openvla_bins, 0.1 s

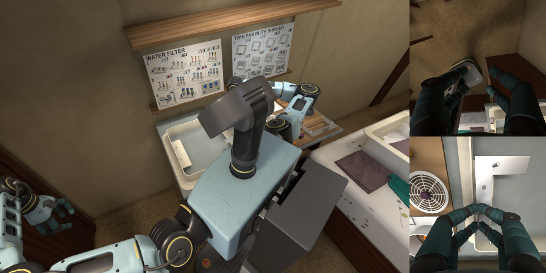R 152 -81 1047, 6 70 72, -92 32 -24, 0, tips 19 -5 129, 19 6 130, -19 7 131, -19 -5 130. L -485 289 666, 23 64 73, -26 -69 68, 33, tips 19 25 131, 19 -24 131, -19 -24 131, -19 24 131. Base. Camera 828, -6 -69 -72

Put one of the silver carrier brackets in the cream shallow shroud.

128 132 132 128 128 128 0 128 128 128 128 128 128 128 128 127 128 128 128 128 128 128 128 128 128 75 128 128 128 128 128 128 128 128 128 128 128 128 128 128 128
